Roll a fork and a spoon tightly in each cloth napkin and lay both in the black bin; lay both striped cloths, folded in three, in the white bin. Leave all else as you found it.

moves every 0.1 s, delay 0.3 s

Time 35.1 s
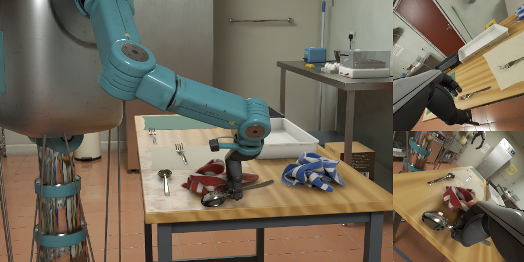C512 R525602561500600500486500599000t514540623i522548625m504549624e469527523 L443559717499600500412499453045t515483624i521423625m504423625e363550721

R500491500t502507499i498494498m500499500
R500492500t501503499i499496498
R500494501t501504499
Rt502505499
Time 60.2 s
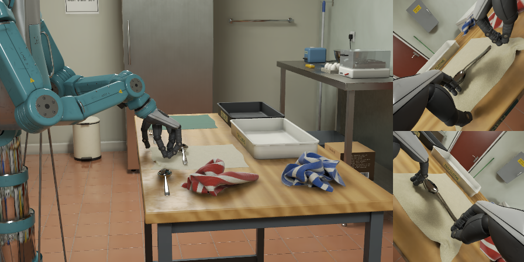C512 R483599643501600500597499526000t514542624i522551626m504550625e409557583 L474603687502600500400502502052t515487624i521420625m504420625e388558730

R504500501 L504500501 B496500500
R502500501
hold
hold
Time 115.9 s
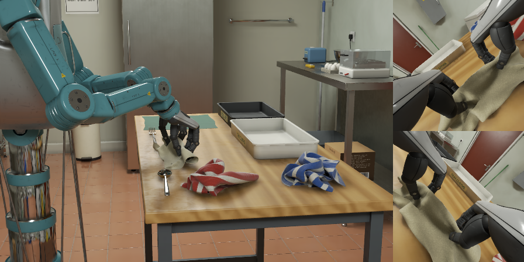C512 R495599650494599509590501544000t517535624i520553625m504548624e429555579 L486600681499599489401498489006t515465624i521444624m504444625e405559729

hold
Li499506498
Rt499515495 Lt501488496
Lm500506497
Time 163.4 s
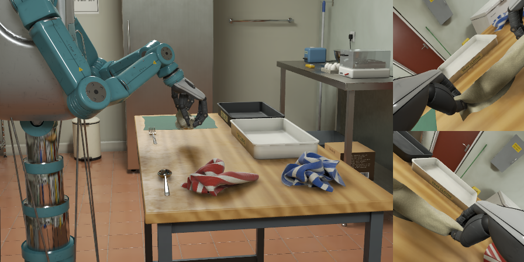C512 R501582669493600505600506505000t515541622i522556625m505557624e434554611 L494582725500600493400500492000t514464625i517450625m504452626e413555768

B501504500
B501504500
B501504500
B501505500
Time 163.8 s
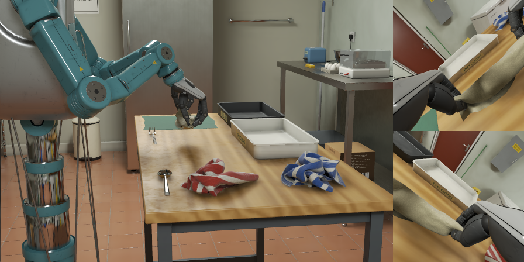C512 R501582670493600505600506505000t515541622i522556625m505557624e434554613 L494582726500600493400500492000t514464625i517450625m504452626e413555770

B501505500
B501505500
B501505500
B502505500
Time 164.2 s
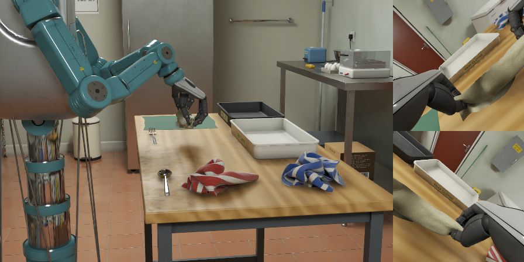C512 R501582672493600505600506505000t515541622i522556625m505557624e435554615 L494582728500600493400500492000t514464625i517450625m504452626e413555772

B502505500
B501505500
B501505500
B501505500
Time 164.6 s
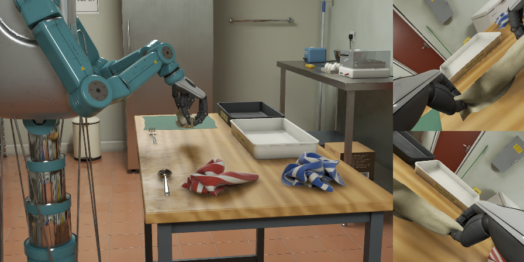C512 R501582674493600505600506505000t515541622i522556625m505557624e435554617 L495582730500600493400500492000t514464625i517450625m504452626e414555774

B501506500
B501506500
B501505500
B501504500
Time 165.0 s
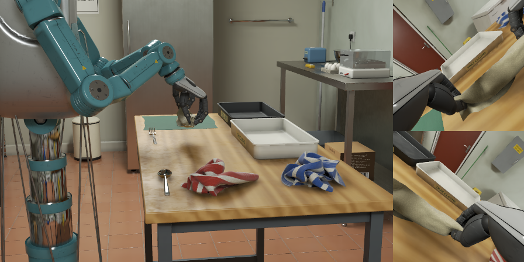C512 R501582677493600505600506505000t515541622i522556625m505557624e435554620 L495582733500600493400500492000t514464625i517450625m504452626e414555776

B501504500
B501504500
B501504500
B501504500
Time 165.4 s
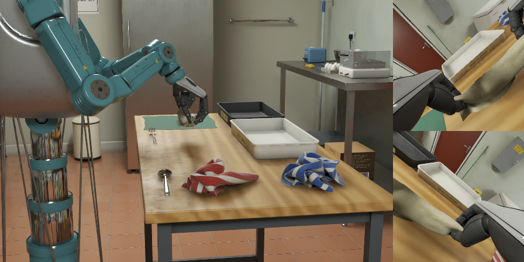C512 R502582679493600505600506505000t515541622i522556625m505557624e435554622 L495582735500600493400500492000t514464625i517450625m504452626e414555778

B501504500
B501503500
B501502500
B501502500
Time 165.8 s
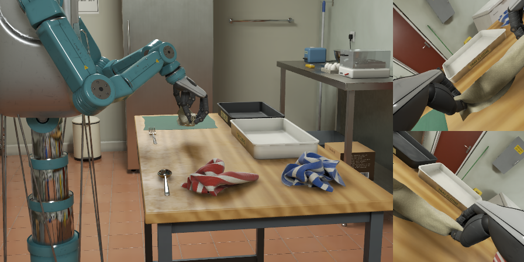C512 R502582681493600505600506505000t515541622i522556625m505557624e436554623 L495582737500600493400500492000t514464625i517450625m504452626e414555780

B500502500
B500502500
hold
hold
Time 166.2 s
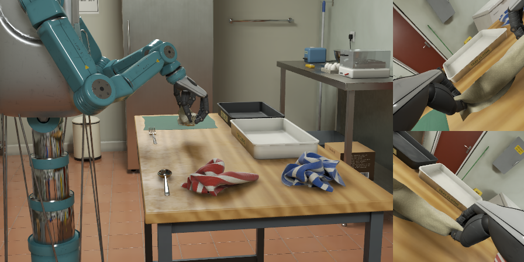C512 R502582682493600505600506505000t515541622i522556625m505557624e436554624 L496582738500600493400500492000t514464625i517450625m504452626e414555781

hold
B500501500
hold
hold
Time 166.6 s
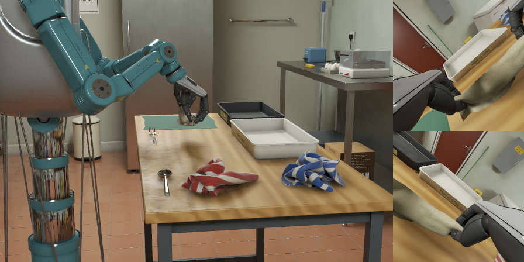C512 R502582682493600505600506505000t515541622i522556625m505557624e436554625 L496582738500600493400500492000t514464625i517450625m504452626e414555781

B501501500
B501502500
B501502500
B500503500
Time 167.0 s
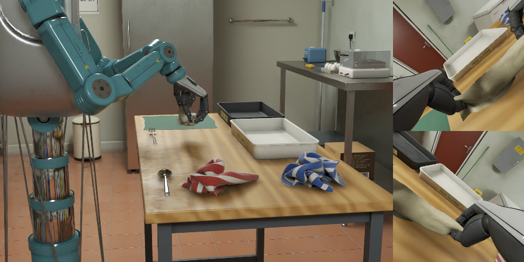C512 R502582683493600505600506505000t515541622i522556625m505557624e436554625 L496582739500600493400500492000t514464625i517450625m504452626e415555782

B500503500
B501503500
B501503500
B501504500
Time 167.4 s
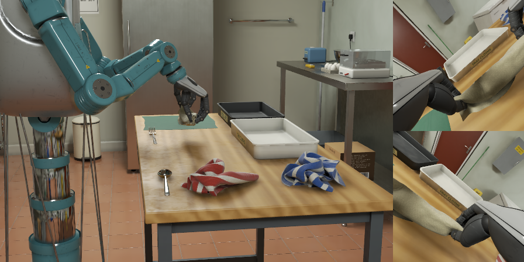C512 R502582684493600505600506505000t515541622i522556625m505557624e436554626 L496582740500600493400500492000t514464625i517450625m504452626e415555783

B501504500
B501505500
B501505500
B501505500
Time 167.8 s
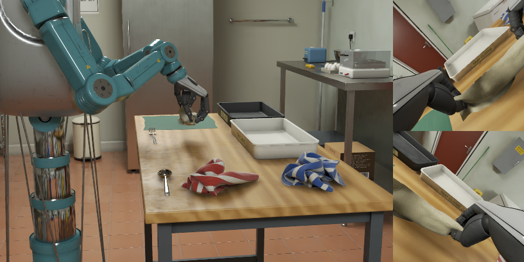C512 R503582685493600505600506505000t515541622i522556625m505557624e436554628 L496582741500600493400500492000t514464625i517450625m504452626e415555785

B501505500
B501505500
B501505500
B501505500
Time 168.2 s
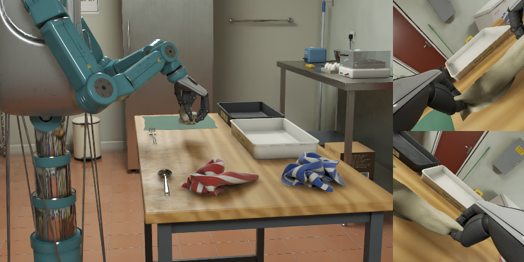C512 R503582687493600505600506505000t515541622i522556625m505557624e436554630 L496582743500600493400500492000t514464625i517450625m504452626e415555787

B502505500
B502505500
B501505499
B501505499
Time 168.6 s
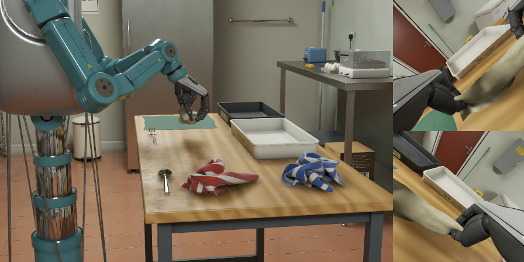C512 R503582690493600505600506505000t515541622i522556625m505557624e437554632 L496582746500600493400500492000t514464625i517450625m504452626e415555789

B501505500
B501505501
B501505500
B501505500
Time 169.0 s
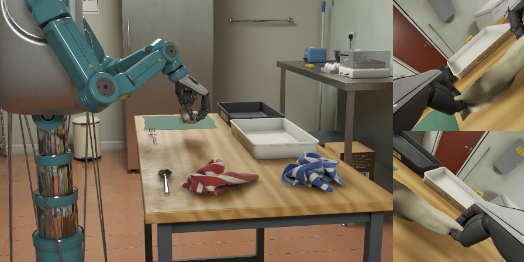C512 R503582692493600505600506505000t515541622i522556625m505557624e437554635 L497582748500600493400500492000t514464625i517450625m504452626e416555791

B501504500
B501504500
B501504500
B501504500
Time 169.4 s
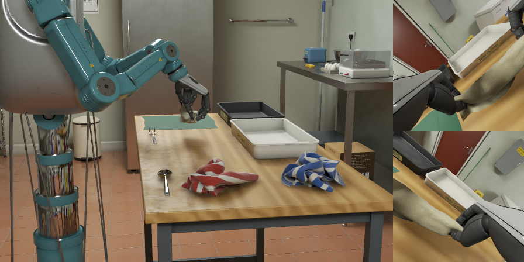C512 R503582694493600505600506505000t515541622i522556625m505557624e437554637 L497582750500600493400500492000t514464625i517450625m504452626e416555793

B501503500
B501502500
B500502500
B500502500
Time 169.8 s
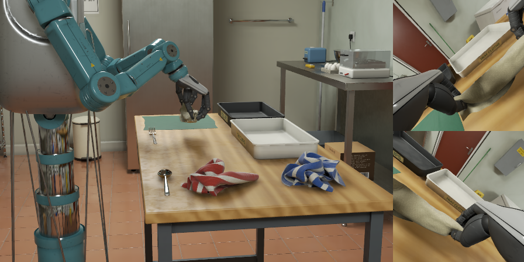C512 R504582696493600505600506505000t515541622i522556625m505557624e437554638 L497582752500600493400500492000t514464625i517450625m504452626e416555795

B500502500
hold
B501501500
hold
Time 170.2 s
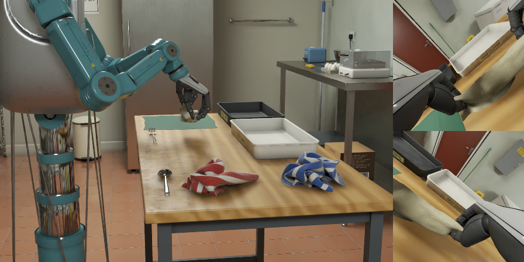C512 R504582697493600505600506505000t515541622i522556625m505557624e437554639 L497582753500600493400500492000t514464625i517450625m504452626e416555796

hold
hold
B500501500
hold
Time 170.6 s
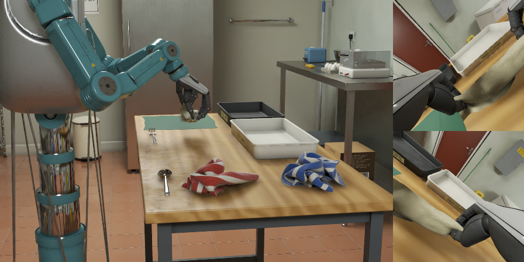C512 R504582697493600505600506505000t515541622i522556625m505557624e438554640 L498582753500600493400500492000t514464625i517450625m504452626e416555796

B500502500
B500502500
B501503500
B501503500
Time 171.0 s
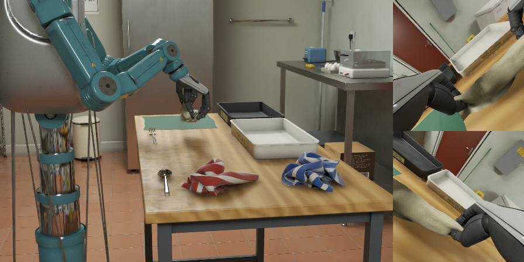C512 R504582697493600505600506505000t515541622i522556625m505557624e438554640 L497582753500600493400500492000t514464625i517450625m504452626e416555797

B501503500
B501503500
B501504500
B501504500
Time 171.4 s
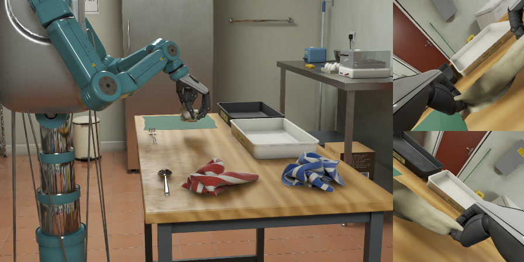C512 R504582699493600505600506505000t515541622i522556625m505557624e438554641 L498582755500600493400500492000t514464625i517450625m504452626e417555798

B501504500
B501505500
B501505500
B501505500
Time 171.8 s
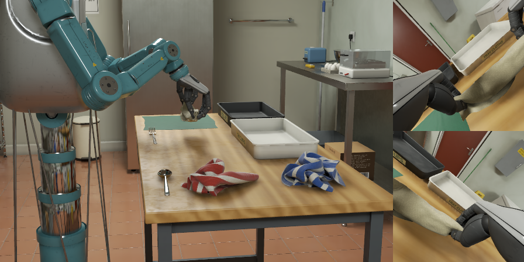C512 R504582700493600505600506505000t515541622i522556625m505557624e438554643 L498582756500600493400500492000t514464625i517450625m504452626e417555800

B501505500
B501505500
B501505500
B501505500
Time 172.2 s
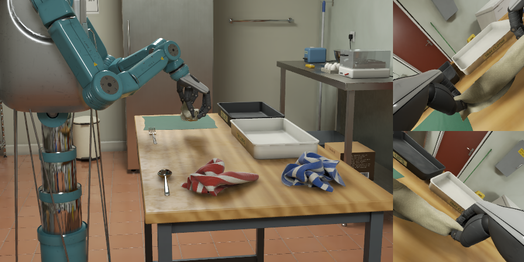C512 R505582703493600505600506505000t515541622i522556625m505557624e438554645 L498582759500600493400500492000t514464625i517450625m504452626e417555802

B501505500
B501505500
B502505500
B502505500
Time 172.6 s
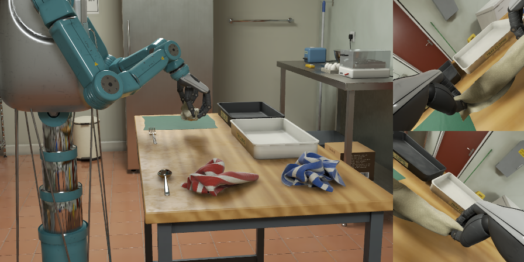C512 R505582705493600505600506505000t515541622i522556625m505557624e438554648 L498582761500600493400500492000t514464625i517450625m504452626e417555804

B501505500
B501505500
B501505500
B501504500
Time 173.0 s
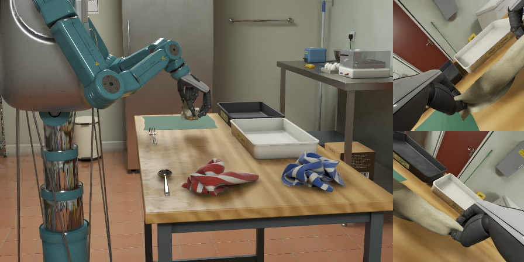C512 R505582707493600505600506505000t515541622i522556625m505557624e439554650 L499582763500600493400500492000t514464625i517450625m504452626e418555807

B501504500
B501504500
B501504500
B501503500
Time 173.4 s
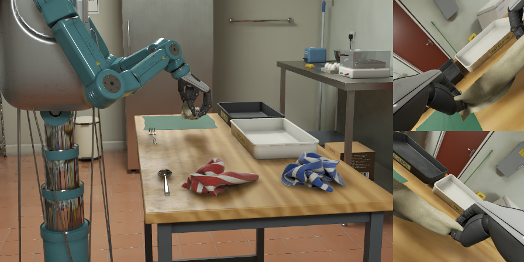C512 R505582709493600505600506505000t515541622i522556625m505557624e439554652 L499582765500600493400500492000t514464625i517450625m504452626e418555808

B500503500
hold
B500502500
hold
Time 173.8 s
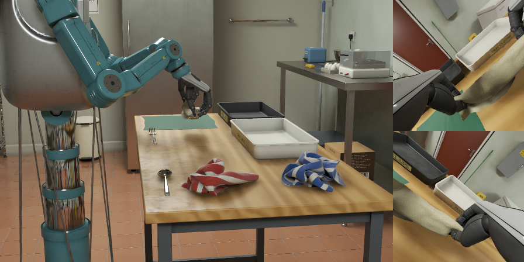C512 R506582711493600505600506505000t515541622i522556625m505557624e439554653 L499582767500600493400500492000t514464625i517450625m504452626e418555810

B501502500
hold
hold
hold
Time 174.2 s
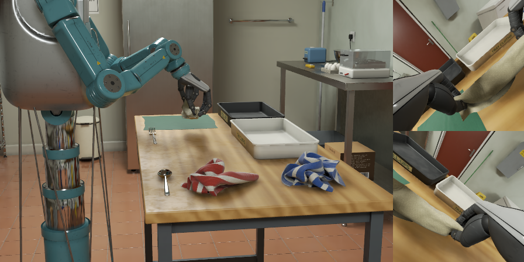C512 R505582711493600505600506505000t515541622i522556625m505557624e439554654 L499582767500600493400500492000t514464625i517450625m504452626e418555811

hold
B500501500
hold
B501502500
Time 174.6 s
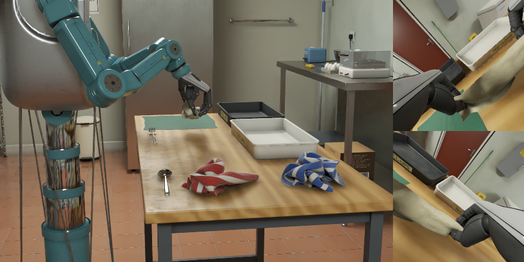C512 R506582712493600505600506505000t515541622i522556625m505557624e439554654 L499582768500600493400500492000t514464625i517450625m504452626e418555811

B501502500
B500502500
B500503500
B501503500
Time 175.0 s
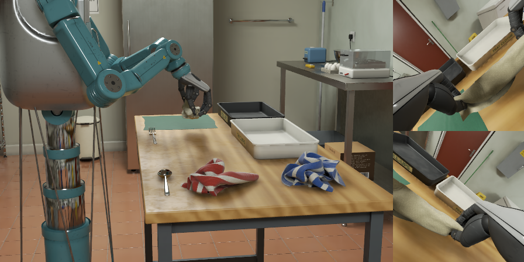C512 R506582712493600505600506505000t515541622i522556625m505557624e439554655 L499582768500600493400500492000t514464625i517450625m504452626e418555812

B501504500
B501504500
B501504499
B501504500
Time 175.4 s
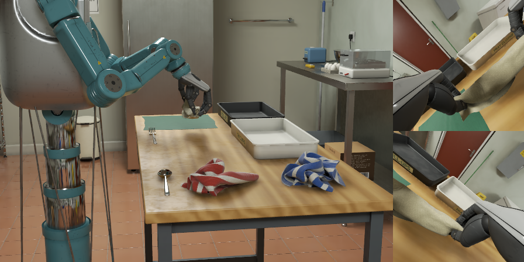C512 R506582714493600505600506505000t515541622i522556625m505557624e439554656 L499582770500600493400500492000t514464625i517450625m504452626e418555813

B501504500
B501505500
B501505500
B501505500
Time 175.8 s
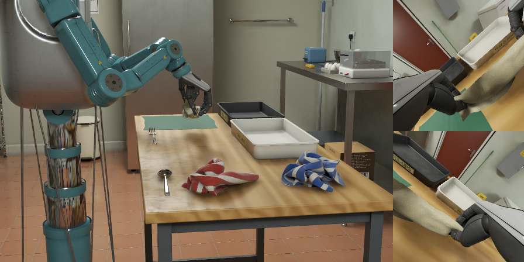C512 R506582715493600505600506505000t515541622i522556625m505557624e440554658 L499582771500600493400500492000t514464625i517450625m504452626e418555815

B501505500
B501505500
B502505500
B502505500
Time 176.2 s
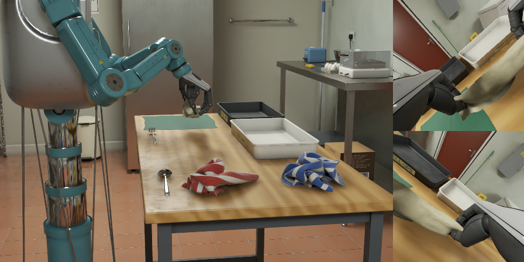C512 R506582718493600505600506505000t515541622i522556625m505557624e440554660 L500582774500600493400500492000t514464625i517450625m504452626e419555817

B501505500
B501505500
B501505500
B501505500
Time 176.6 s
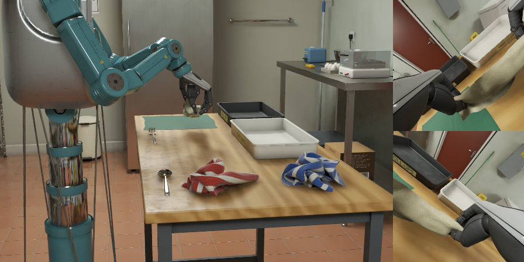C512 R507582720493600505600506505000t515541622i522556625m505557624e440554663 L500582776500600493400500492000t514464625i517450625m504452626e419555819

B501505500
B501505500
B501505500
B501504500
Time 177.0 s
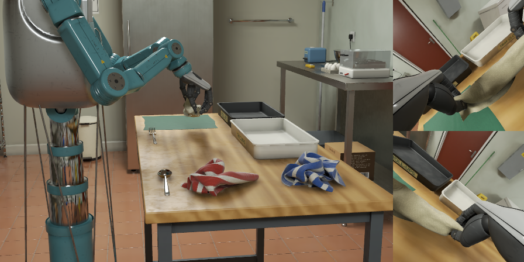C512 R507582722493600505600506505000t515541622i522556625m505557624e440554665 L500582778500600493400500492000t514464625i517450625m504452626e419555822

B501504500
B501504500
B501503500
B501503500
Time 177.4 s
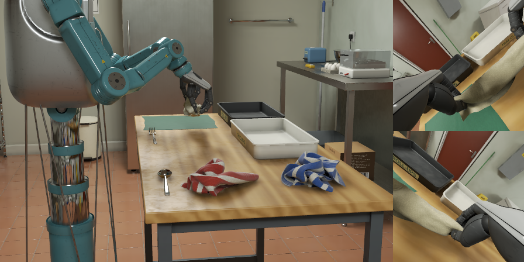C512 R507582724493600505600506505000t515541622i522556625m505557624e441554667 L500582780500600493400500492000t514464625i517450625m504452626e419555824

B501503500
hold
B500502500
hold
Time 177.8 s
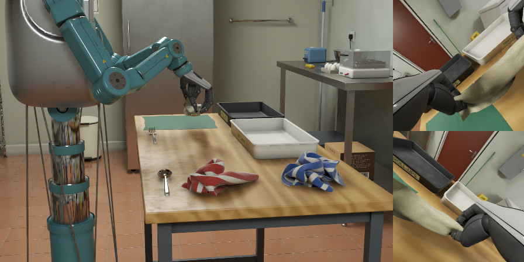C512 R507582726493600505600506505000t515541622i522556625m505557624e441554668 L501582782500600493400500492000t514464625i517450625m504452626e420555825

hold
hold
hold
B500501500
